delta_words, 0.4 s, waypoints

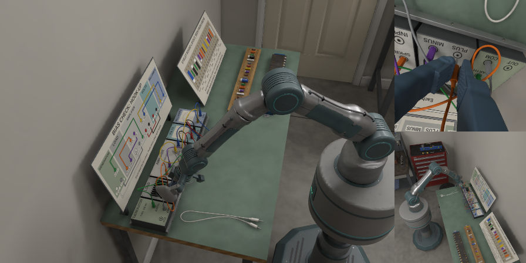R -164 1234 836, -42 91 6, -26 -5 -96, 10. Base. Camera 1328, -4 73 68, 100 5 0

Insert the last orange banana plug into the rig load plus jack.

R right 1 down 8 near 1 close 10
